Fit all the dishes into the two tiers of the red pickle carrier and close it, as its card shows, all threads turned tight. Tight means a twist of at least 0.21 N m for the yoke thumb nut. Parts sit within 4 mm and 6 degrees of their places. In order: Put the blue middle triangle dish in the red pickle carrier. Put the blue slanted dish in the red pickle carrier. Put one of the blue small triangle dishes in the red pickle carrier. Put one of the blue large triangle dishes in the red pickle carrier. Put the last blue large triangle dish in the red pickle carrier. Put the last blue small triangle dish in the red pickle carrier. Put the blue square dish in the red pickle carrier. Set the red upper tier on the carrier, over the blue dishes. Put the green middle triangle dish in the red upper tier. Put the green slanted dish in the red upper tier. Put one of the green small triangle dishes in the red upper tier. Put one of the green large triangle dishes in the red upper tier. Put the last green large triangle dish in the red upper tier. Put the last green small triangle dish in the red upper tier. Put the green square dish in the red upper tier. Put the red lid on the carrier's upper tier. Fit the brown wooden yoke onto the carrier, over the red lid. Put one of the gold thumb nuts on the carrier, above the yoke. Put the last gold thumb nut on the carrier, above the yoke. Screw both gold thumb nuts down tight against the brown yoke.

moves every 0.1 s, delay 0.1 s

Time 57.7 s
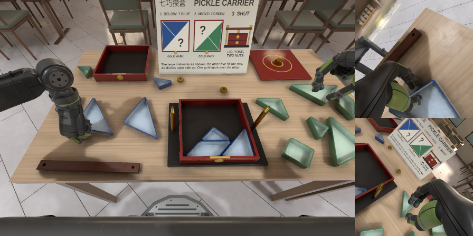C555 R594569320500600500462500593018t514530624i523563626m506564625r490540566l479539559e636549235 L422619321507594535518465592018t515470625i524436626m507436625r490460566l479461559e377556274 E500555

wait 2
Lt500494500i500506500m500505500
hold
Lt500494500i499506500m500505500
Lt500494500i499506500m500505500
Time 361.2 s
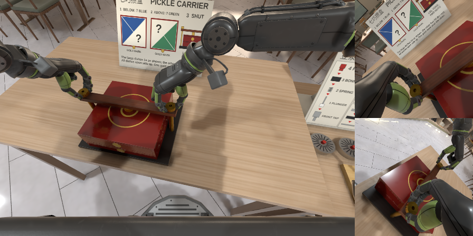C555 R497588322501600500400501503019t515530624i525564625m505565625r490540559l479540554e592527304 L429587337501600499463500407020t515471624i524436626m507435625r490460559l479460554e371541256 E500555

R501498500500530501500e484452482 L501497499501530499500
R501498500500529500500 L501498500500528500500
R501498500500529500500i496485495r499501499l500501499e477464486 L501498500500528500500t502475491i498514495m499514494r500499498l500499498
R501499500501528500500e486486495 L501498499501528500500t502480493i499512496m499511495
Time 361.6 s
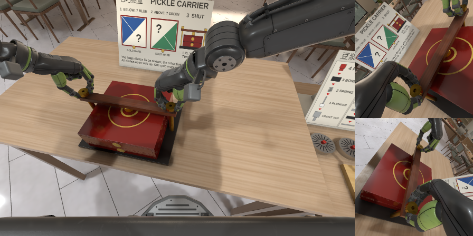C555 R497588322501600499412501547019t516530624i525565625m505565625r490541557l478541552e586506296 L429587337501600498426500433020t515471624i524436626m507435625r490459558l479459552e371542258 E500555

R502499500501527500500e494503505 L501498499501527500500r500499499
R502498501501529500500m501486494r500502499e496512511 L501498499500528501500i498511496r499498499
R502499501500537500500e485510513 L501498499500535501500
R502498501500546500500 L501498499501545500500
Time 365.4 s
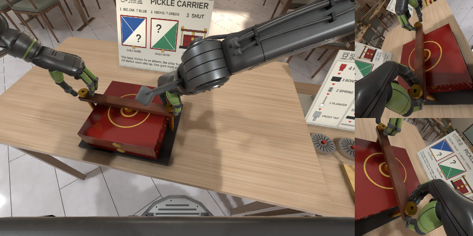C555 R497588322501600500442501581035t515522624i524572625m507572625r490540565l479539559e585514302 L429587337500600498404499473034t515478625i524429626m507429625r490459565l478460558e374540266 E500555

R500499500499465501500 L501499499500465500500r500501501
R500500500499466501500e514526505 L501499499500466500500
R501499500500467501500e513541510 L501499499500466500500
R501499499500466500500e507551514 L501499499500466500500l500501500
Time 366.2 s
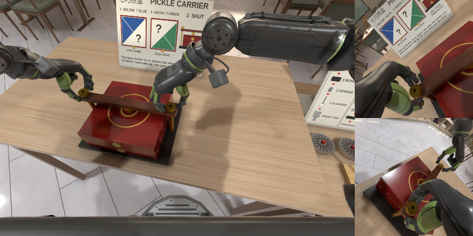C555 R497588322501600500401501485035t515522624i524572625m507572625r490540566l478539560e592540307 L429587337502600499480500402034t515478625i524429626m507429625r490460566l478461559e371541256 E500555

R501499500500451500500e463512515 L501499499500451501500
R501499500500450500500 L501499500500449501500
R501499499500449500500 L502499499499448501500e528475546
R500499499500448499500 L502499499499448501500
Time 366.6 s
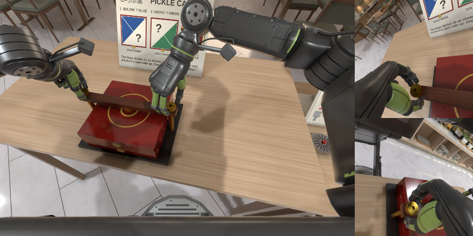C555 R497587322500600500435500424035t515522624i524572625m507572625r490540566l478539560e578546313 L429587337502600501550500413034t515478625i524429626m507429625r490460566l478461559e377534270 E500555

R500499499500451499500e453493506 L501498499499451501500e532482539
R501499499501460499500e463483502 L501500498499460501500
R501498499501471499500e475482499 L501499498499471501500e520490519
R501499499501486499500 L502499498499486500500
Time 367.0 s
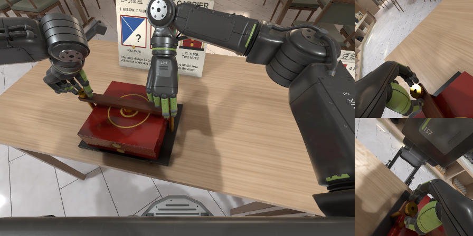C555 R497588322500600499501499400035t515522624i524572625m507572625r490540566l478539560e560544315 L429587337501600502594500467034t515478625i524429626m507429625r490460566l478461559e390527286 E500555

hold
hold
R502499500500500500500 L501499499500500500500
hold
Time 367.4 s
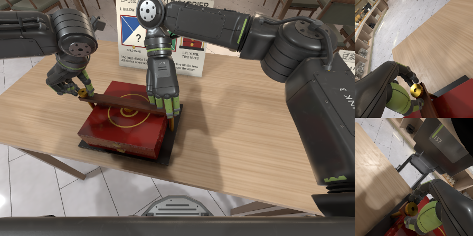C555 R497587322500600500514500401035t515522624i524572625m507572625r490540566l478539560e557542316 L429587337500600502598500479034t515478625i524429626m507429625r490460566l478461559e392525288 E500555

R501499499
Rt500504500i500495500m500495500 Lt500493500i500506500m500505500
R501498498500501500500 L501498499500501500500
R501498499500502500500t500504500i499495500m500495500 L501498499500502500500t500493500i500506500m500505500
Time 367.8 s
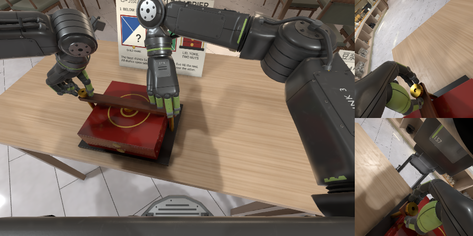C555 R497587322500600500514500401030t515524624i524569625m507569625r490540566l478539560e557542316 L429587337500600502598500479027t515474625i524432626m507432625r490460566l478461559e392525288 E500555

R500498499501504500500t500503500i499495500m500495500 L501499499500503500500t500499499i500502499m500505500
R500498499501508500500t500503500i500495500m500499500 L501499499500507500500t500496498i499503499m499501499
R501498499500517501500t500504500i500500499 L501499499500517500500t501484495i499508498m499506497r500499498l501499499
R501499499500527501500t501507499i499496499m499494498l501500499e523499499 L501498499500528500500t502472491i498514496m499511495r500500497l501500497
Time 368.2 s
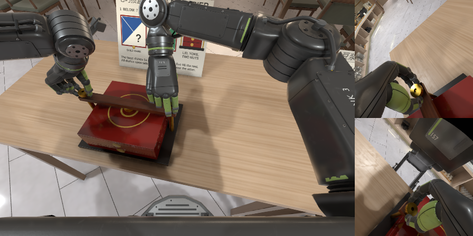C555 R497587322501600500504500400024t515527624i524565626m507568626r490540566l478539560e558542316 L429587337501600501595500470024t516473624i524434625m506434625r490460566l478461559e391526287 E500555

R501499499501540500500t502518494i498490497m499488495r500500497l501500497 L501498499501540500500t502468488i498516495m500514495r500500497l501500497
R500499499501548500500t503527489i498484495m499483493e543497494 L500498499501548500500r500500497l501500497e471513462
R501499499500551501500t503528489i498484495m499483493r500500497l501500497 L500498499501551499500m500514494r500500497
R501499499500552501500t502524492i498486496m500486495r500500497l501500498e545491487 L501498499501551499500m499514494r500500497l500500498
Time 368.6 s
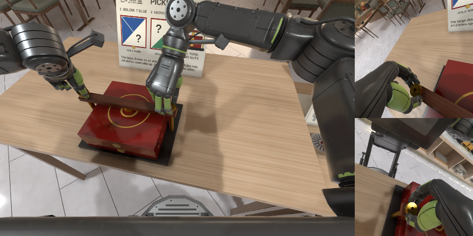C555 R497587322501600500445501417020t515530624i524564625m506566625r490540563l479539557e572541314 L429588337501600500559500419020t516470624i524435625m507435625r490460562l479461556e381529276 E500555

R501499499501549501500t502522493i497488496l500500498 L501498499501549499500r500500497l500500498
R501499500501547501500t502521493m500488496r500500497l500500498e534480483 L501498499501547499500
R501499500501545501500t503523492i497488496m499487495l500500498 L501498499501545499500r500499497l500499498
R501499500501542501500t503526490i497486495m499486494r500501497l500501498e514464483 L501498499501542499500
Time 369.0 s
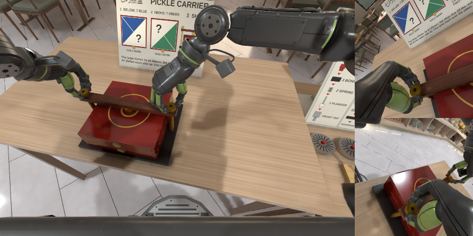C555 R497587322501600500403501476020t515529624i524564625m506565626r490540560l479539554e589535308 L429588337501600499490500401020t516470624i524435625m506434625r490460559l479461553e372539259 E500555

R502499500500539501500t503529488i497484494m500485493l500501498e503456483 L501498500501538499500
R502499500500534501500t502526490i497486495m500487494r500501498 L502497500500534499500i497516495r500499499l500499499
R502498500501532500500t502527490i497485495m500486494l500501499 L502497500500532500500
R502498500500531500500t502525491i497486495m500487495r499501499l500501499 L502497500501530500500
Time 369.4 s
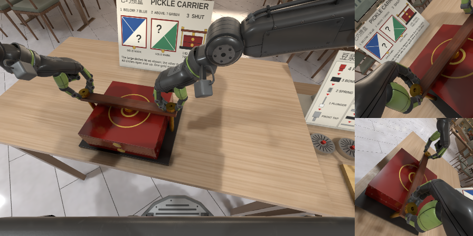C555 R497587322500600500405500531020t516529624i524564625m505564625r490541557l479540552e592518301 L429588337501600498438499421020t515470624i524435625m506435625r490459557l478459552e371542256 E500555

R502499500500531500500t501521493i498488496m501489496r499501499e485480494 L501498499501531500500r499499499l500499499
R502499500501531500500t501524491i498486495m501487495l500501499e491500504 L502498499501531500500
R502499501501532500500t501520493i498488496m500489495r500501499e492512512 L502498499500531500500
R502499501500539500500t501521493i497487496e481510514 L502498499500538500500
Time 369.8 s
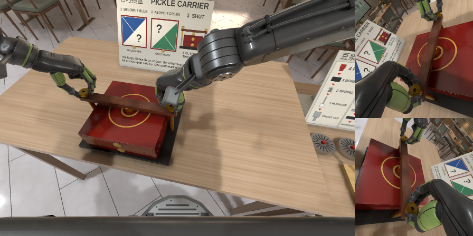C555 R497587322500600500429500570020t516529624i525564625m507565626r490542556l478542551e587509298 L429588337501600499410500457020t515470624i524435626m506435625r490458556l478458551e373541262 E500555

R502498500500547500500t501525491i497486495m499487494r500501499 L502498499500546500500
R502498500501552499500t501528489i496485494m500486494 L502498499500551500500
R502498501501552499500t502529488i496484494 L502498499500552500500e525494541
R502497501501553500500e446490502 L502498498501553500500
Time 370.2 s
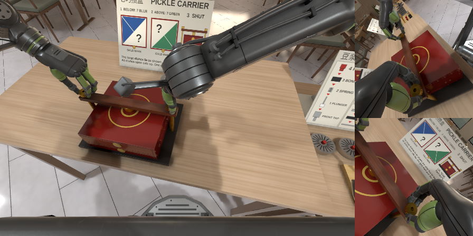C555 R497587322500600499490501600020t516529624i524563625m506564625r490543556l478542551e574509303 L429588337500600498403500525020t515470624i524436626m506435625r490458556l478458551e380540276 E500555

R503497501501552500500 L502498498500552500500
R503497500501544499500 L502498498500544501500
R502497499500535499500t502531488i498486495 L502498498500535501500e519497519
R502497499500521500500 L502498498500520501500
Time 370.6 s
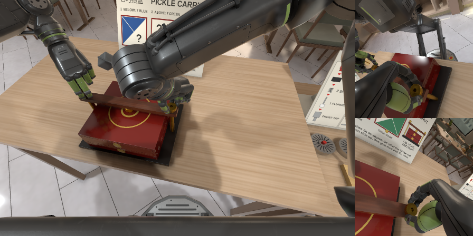C555 R497588322500600500557500582020t515527624i523562625m506563625r490543556l478542551e555508303 L430588337500600499442500582020t515470624i524436626m506435625r490458556l478458551e391538290 E500555

Re495505502 L502498497500508501500
L502498497500502501500t501470488r500499500
hold
R502499499 L501498498500500500500
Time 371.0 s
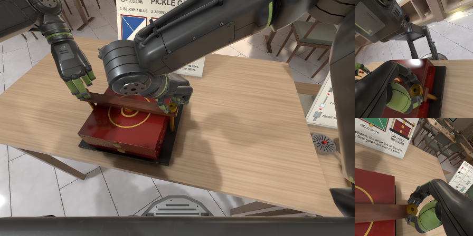C555 R497587322499600500566501575020t514528624i524562625m506564625r490543556l478542551e551509304 L430587337499600499453500588020t516471624i524436626m506435625r490458556l478458551e394537293 E500555

hold
R502499499500500500500
hold
Rt505530489i497487496m500488495 Lt501471489i498514495m500513494
R502498499t502515496i498494498m500494498 L502498498500499501500t500486496i499507498m500506498
R503497499499499499500t500499500i500501500m499500500 L502498498500498502500t500501500i500499500m499500500
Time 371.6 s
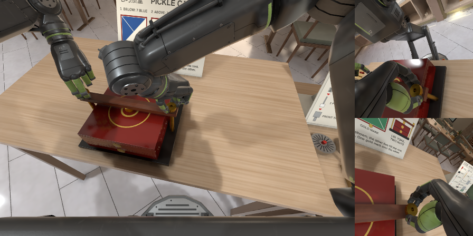C555 R497588322499600500566500575020t514528624i524562625m506564625r490543556l478542551e551509304 L429587337500600499453501588020t515471624i524436626m506435625r490457556l478458551e394537293 E500555

R503497500499497499500t500498500i500502500m500502500 L501498498500497502500t500502500i500497500m500498500
R502498499500496500500t500496500i500504500m500504500 L501498498500495501500t500503500i500495500m500496500
R501499498500489500500t500496500i500507500m500507500r500499502l500499502 L501499498500489500500t500506500i500493500m500493500r500501502l500501502
R501499499499479500500r500499503l500499503 L500499499500479500500t500505499i500495500m500496500r500501504l500501503
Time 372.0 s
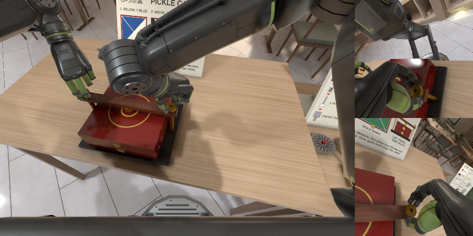C555 R497587322500600500564500577027t514523624i524564625m506566626r490543556l478542551e552509304 L430587337499600499449500586027t515475625i524433626m506433625r490457556l478458551e393537293 E500555

R501499499499467500500t501499500r500498507l501498506 L499499499500467501500i500498500r501503505l501502506
R500500498499456500500t501501500i499502500r500500505l501499503e538501500 L500499499500456501500t500500499r500501506l501501504e477501472
R500500498499450500500r500500503l500500502 L501499499500450500500t500499500l500500502
R501499498500448500500r500500502l500500502e552511498 L501498499500448500500r500499503l500500502
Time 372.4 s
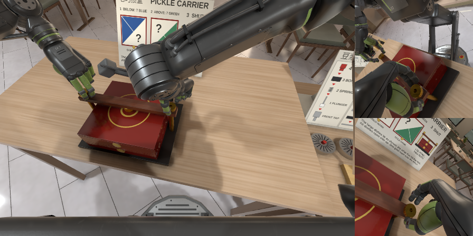C555 R497587322500600499522501598035t515521624i524571625m506571626r490541562l478540556e563509304 L429587337499600499416500554036t515479624i524428626m506429625r490460562l478460556e386538285 E500555

R502500498500449501500r500500502 L500498499500448500500r500500502
R502500498499450501500r500500502e547517494 L500498499500450500500r500500502e480503459
R501500499499454501500r500500502l500500501e535509491 L500499499500454500500l501500501
R501499500500460501500l500500501 L501499499501460500500
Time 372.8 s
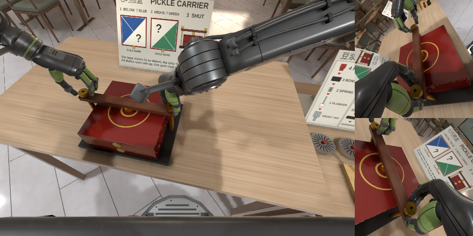C555 R497587322501600499447501585034t515522624i523571625m506571626r490541564l478540558e584515303 L429587337500600498402499480034t515478624i524428626m506429625r490460565l478460558e375540268 E500555

R500499500500464501500r500499501 L501499498501464500500
R500499500499466501500r500499501 L501499498500466500500l500501501
R501499500499466500500l501499501e511529507 L501499499500466500500
R501499499500465500500e509545512 L502499499500466500500
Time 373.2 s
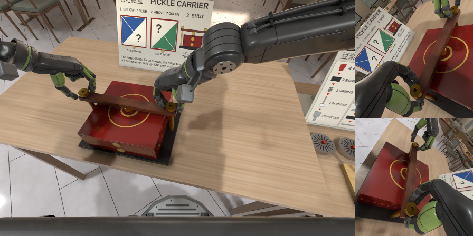C555 R497587322500600500410500543034t515522624i523571625m506571626r490540566l478540559e593520301 L429587337501600499428500430034t515478624i524428626m506429625r490459566l479460559e371542258 E500555

R501500499500463500500e503556515 L502498499500464500500
R501500500500461500500e490552516 L501499499499461500500
R501500499500458500500 L501499499499458500500
R501500499500455500500 L500499499500455501500
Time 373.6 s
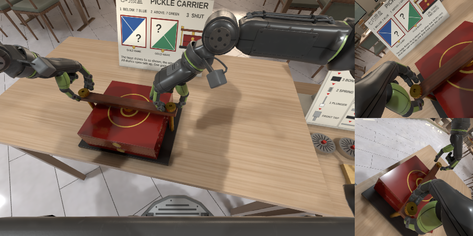C555 R497587322501600500401501490034t515522624i523571625m506571626r490540566l479539559e593541307 L429587337502600499476500403034t515478624i524428626m506429625r490459566l479461559e371541256 E500555

R500499499500452500500 L501499499500452501500
R500499499500450500500 L502499499499450500500
R501499500500448500500e454498512 L502499499499448501500
R501499500500448499500 L501499499499448501500e532477546
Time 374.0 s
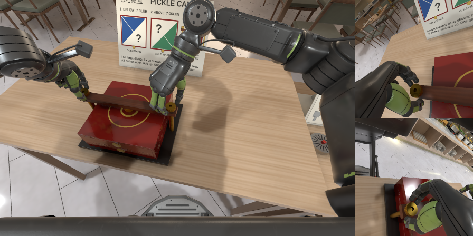C555 R497587322500600500431500427034t515522624i523571625m506571626r490540566l479539559e579549313 L429587337502600501544500410034t515478624i524428626m506429625r490459566l479461559e376535269 E500555

R501498499501449499500e453492506 L501499499499449501500
R501498499501457499500e462485502 L501498498499456501500
R501499499501467499500e471477499 L502499498499466501500e523490523
R501499499500481499500 L502499498499481501500
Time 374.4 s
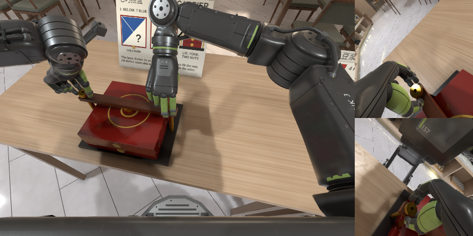C555 R497587322499600500497500400034t515522624i523571625m506571626r490540566l479539559e561545316 L429587337501600502593500463034t515478624i524428626m506429625r490459566l479461559e389528285 E500555

Re492492499
L501499499499499500500
hold
hold
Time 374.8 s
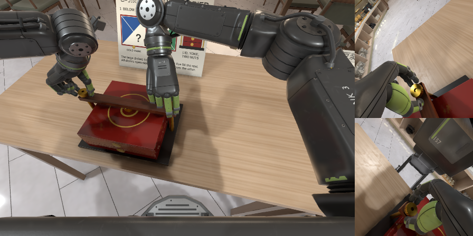C555 R497587322500600499514499401034t515522624i523571625m506571626r490540566l479539559e556540315 L429587337500600502598500479034t515478624i524428626m506429625r490459566l479461559e392526288 E500555

R501499499501500500500
Rt500505500i500496500m500495500 Lt500496500i500506500m500505500
R501499499500502500500 L501499499500501500500
R501499499500503500500t500505500i500496500m500494500 L501499499500503500500t500496500i500506500m500505500
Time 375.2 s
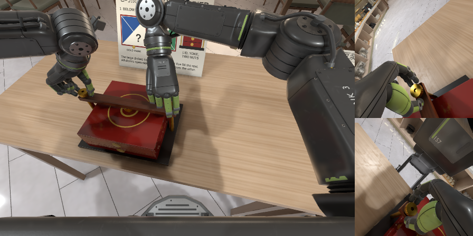C555 R497587322500600500514500401032t515523624i523570625m506570626r490540566l479539559e556540315 L429587337500600501598500479032t515477624i524430626m506430625r490459566l479461559e392526288 E500555

R501499499500504500500t500504500i500496500m500494500 L501499499500504500500t500497500i500506500m500505500
R501499499500509500500t500504500i500496500m500499499 L501498499501509500500t500497500i499501499m500505500
R502499499501518500500t500505498i500498499m500497498 L501498499501519500500i499504499m500502499
R502500499501530501500t502516495i499493498m500491496r500500498l500500498 L502499499500530500500t501485496i498509497m500506497r500500498l500500498
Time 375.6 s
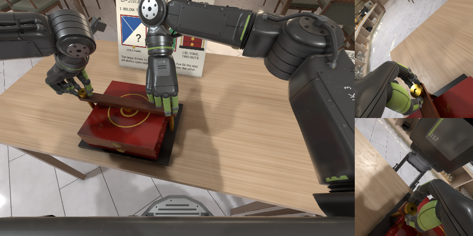C555 R497587322501600500506500400024t515527625i524566626m506566626r490540566l479539559e558540315 L429587337500600501596500471024t515474624i524435626m506435626r490459566l479461559e391526287 E500555

R501500499501542501500t504526491i498488496m500486495r500500497e537499496 L502499499500542500500t501474491i498515495m500511494r500500497l501500497e475507470
R501499499500549501500t505529489i498486496m500485494r500500497l501500497 L501498498501549499500t502471489i498516495m500513494r500500497
R501499499500552501500i498486495r500500497e547493489 L501498498501552499500t502471489i498517495m500514494r500500497l501499497
R501500499500551501500t505529489i498485495m499485494r500500497l501501497 L501498498501551500500m499515494r500500497
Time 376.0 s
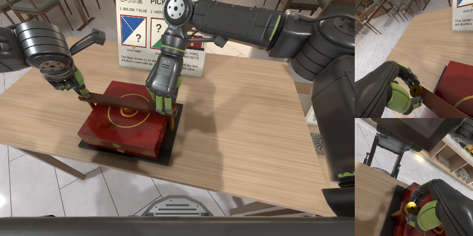C555 R497587322501600500450501413021t514530624i524566625m506565625r490540564l479539557e573540314 L429587337501600501564500423020t516471624i524436625m506436625r490460563l479461557e381530274 E500555

R502500498501549500500r500500497e538483484 L501498498501549500500t501472489r500500497l500499498
R502499499501547500500r500500497l500500498 L501498499501547499500r500500497l500500498
R501499499500545501500t505529488r500501497l500500498e521472483 L501498499500544499500
R501499499501542501500 L501498499500542499500r500499497l500499498
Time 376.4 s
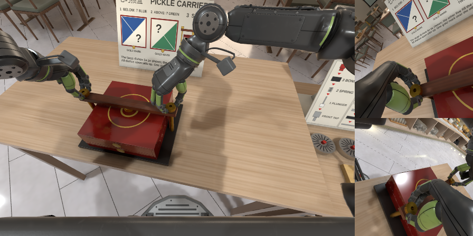C555 R497587322501600500404501471020t515530624i525565625m506564625r490540560l479540554e589533307 L429588337501600500495500400020t515471624i525437626m505435625r490460560l479460554e372540258 E500555

R501499499501538501500e500454482 L501498499501538499500
R501499499500532501500i497485495r500501498l500501499e490451482 L500498499501532499500
R501499499500530501500 L500498500500529499500t503472489r500499499l500499499
R501499499500529500500 L501498500500529500500
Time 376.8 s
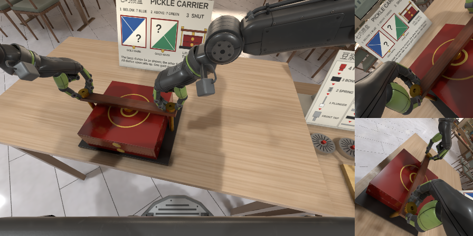C555 R497587322500600500404500526020t515530624i524565625m505564625r490541558l479540552e590515300 L429588337501600499442500419019t515471624i525437626m505435625r490459557l478459552e371542256 E500555

R501499499500528500500r499501499l500501499e481475490 L501497499501528500500
R501499500500529500500e491496501 L501498499501528500500r499499499
R501499500500529500500e495509509 L501498500500528500500
R501499500501533500500e490513514 L501498500500533501500
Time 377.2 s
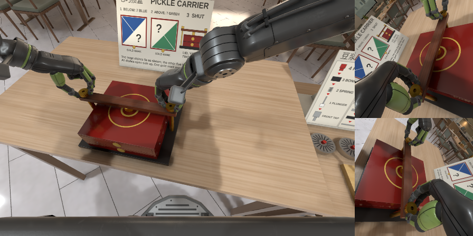C555 R497587322500600499423501564020t515530624i524566625m505564625r490542556l478542551e584504296 L429588337501600499413501450019t515471624i525437626m505436625r490458556l478458551e373541261 E500555

R501499500501543500500 L501498499500542501500
R501498501500550500500 L501498499500549500500
R501498501501552500500t503529488m500488495r500501499e448486502 L501498499501552499500
R501498501501552500500 L501498499501552500500
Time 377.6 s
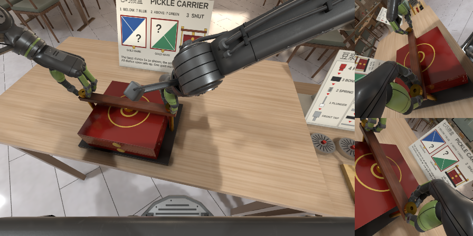C555 R497587322500600499474501596020t516529624i524565625m505563625r490542556l478542551e573505300 L429588337500600498400500508019t517471624i525437626m505436625r490457556l478458551e378540274 E500555

R501498501501552500500e449494499 L502499498500552501500e529494538
R502499499500480500500 L501499499500480500500t496472489i497517493m501512494
hold
Lt494472489
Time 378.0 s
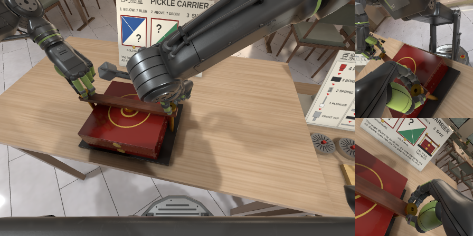C555 R497588322500600499509501600020t514528624i524563624m505562625r490543556l478542551e564503300 L430588337499600499411500546019t521471624i525437626m505438625r490457556l478458551e384539283 E500555

L501498500t500472489i497514495m500514494
hold
R501499500500502500500 L502498500500502500500
R501499500500505500500 L502498500500506500500
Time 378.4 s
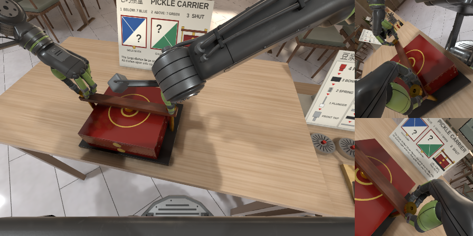C555 R497588322500600500495500600020t517530624i524566625m506563625r490543556l478542551e568504300 L429588337500600499405500530019t515471624i525438625m506436625r490457556l478458551e381540279 E500555

R501499500500509500500 L502498500500510500500
R501499500500513501500e485496498 L502498500500514500500
R501499500500515500500 L502498500500515500500
R501498500500516500500 L501498499501513500500
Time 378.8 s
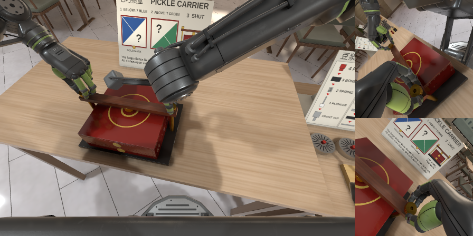C555 R497588322500600500507500600020t515529624i524565625m506563625r490543556l478542551e564503300 L429588337500600498410501543019t518471624i525437625m506437625r490457556l478458551e384540283 E500555

R502498500500516500500 L501498499501508500500t495471489m500512495
R502498500500517500500 L501498499500504500500
R502498500500515500500
R502498500500512500500 Lt493472489i497517494
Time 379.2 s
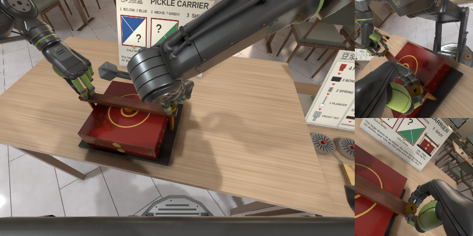C555 R497588322500600500531500595020t515529624i524565625m506563625r490543556l478542551e557502300 L429588337500600499416501554019t520471624i525436626m506437625r490457556l478458551e385540285 E500555

R502498500500508500500
Lt492472489
hold
hold
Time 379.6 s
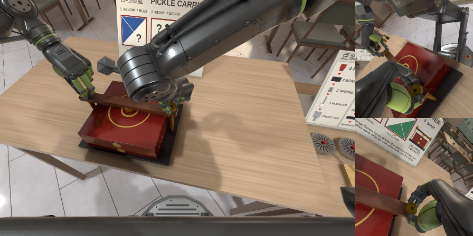C555 R497588322500600500542500591020t513529624i524565625m506563625r490543556l478542551e554502300 L429588337500600499416501554019t520471624i525436626m506437625r490457556l478458551e386540285 E500555

Lt491472488
R501499499500500500500
Lt490472488i497516494
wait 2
R502499500t506525491i498487496m500489496
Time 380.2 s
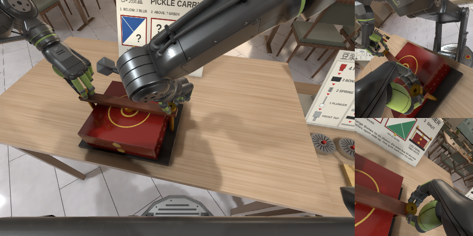C555 R497588321500600500541500591019t513530624i524565625m506563625r490543556l478542551e554502300 L429588337500600499416501554019t519471624i525436626m506437625r490457556l478458551e385540285 E500555

R503498500500499500500t502511497i499495498m500495498 Lt489472488
R503498500500497500500t500499500i500501500m500501500
R502499500500495501500t499498500i500503500m500503500
R502499499500485500500t499497499i500505500m500505500
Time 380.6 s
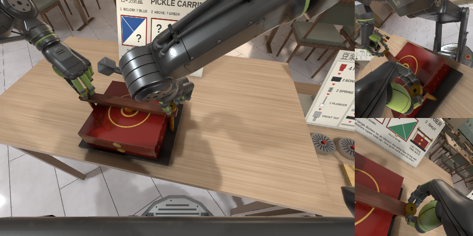C555 R497588322500600500539500592023t514527624i524566625m506564625r490543556l478542551e555502300 L429588337500600499416501554019t519471624i525436626m506437625r490457556l478458551e386540285 E500555

R501499499500474500500t500495500i500507500m500507500r500499504l500499503
R501500499499462500500t501495500i500503500 Lt489472488
R501500498499452500500t501497501r500498506l501498506e547510500
R501500498499447500500t501500500r500499504
